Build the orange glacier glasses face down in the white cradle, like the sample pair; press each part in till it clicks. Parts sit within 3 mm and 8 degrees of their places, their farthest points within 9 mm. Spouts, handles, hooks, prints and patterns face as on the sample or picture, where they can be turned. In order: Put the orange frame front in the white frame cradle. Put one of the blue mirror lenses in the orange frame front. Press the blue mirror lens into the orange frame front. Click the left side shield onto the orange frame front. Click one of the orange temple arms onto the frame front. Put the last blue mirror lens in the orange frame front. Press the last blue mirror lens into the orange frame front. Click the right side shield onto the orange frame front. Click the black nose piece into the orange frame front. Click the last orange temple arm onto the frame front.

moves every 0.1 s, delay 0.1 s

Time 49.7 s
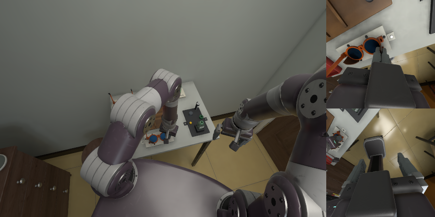C557 R566653315500600500595500470094e559536279 L507718347500600500593500462006e501592338

L500499499
hold
hold
hold
hold
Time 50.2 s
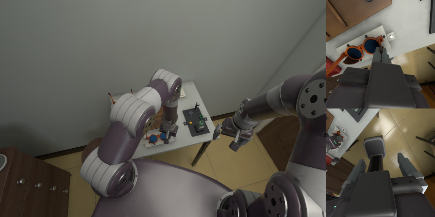C557 R566653315500600500595500470094e559536279 L507718347500600500593500462006e501592338

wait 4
L499500499
L498501499
L498503499
L499504499
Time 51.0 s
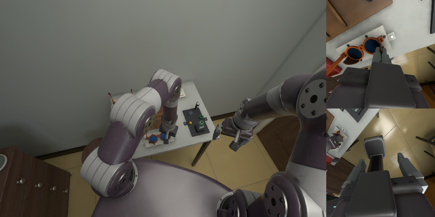C557 R566653315500600500595500470094e559536279 L507719347500600500593500462006e501592338

L499504499
L500503500
hold
hold
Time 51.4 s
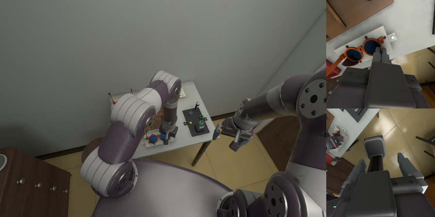C557 R566653315500600500595500470094e559536279 L507721347500600500593500462006e501594338

hold
L499502499500501500500
L499505499
L499508499
L499510499500500500500
